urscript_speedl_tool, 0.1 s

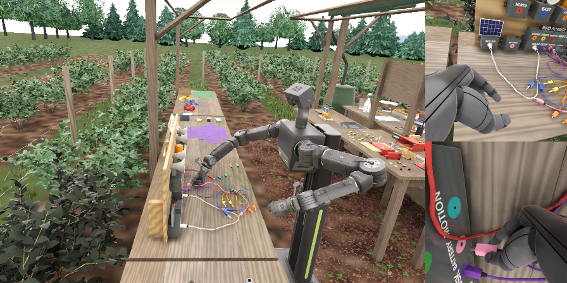R -89 894 1570, -62 18 -77, 6 98 18, 2, tips 10 28 104, 14 47 106, 5 38 52, -9 36 47, -19 36 42. L 321 719 1086, 1 66 75, 97 -18 14, 12, tips 12 -22 104, 13 -56 105, 5 -37 62, -8 -34 55, -18 -32 50. Base. Camera 1739, 2 35 94, 100 -5 0

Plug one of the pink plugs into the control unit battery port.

speedl(in_tool([0.003, -0.005, 0.001, 0.00, 0.00, 0.00]), a=5) # right
rq_move(254) # right
set_thumb([-0.010, -0.060, 0.030]) # right
set_index([-0.010, 0.060, 0.030]) # right
set_middle([0.000, 0.000, 0.000]) # right
set_ring([0.000, 0.000, 0.000]) # right
set_little([0.000, 0.000, 0.000]) # right
speedl(in_tool([0.000, 0.000, 0.000, 0.00, 0.00, 0.00]), a=5) # left
rq_move(216) # left
set_thumb([0.000, 0.000, 0.000]) # left
set_index([0.000, 0.000, 0.000]) # left
set_middle([0.000, 0.000, 0.000]) # left
set_ring([0.000, 0.000, 0.000]) # left
set_little([0.000, 0.000, 0.000]) # left
set_base([0.000, 0.000, 0.00])
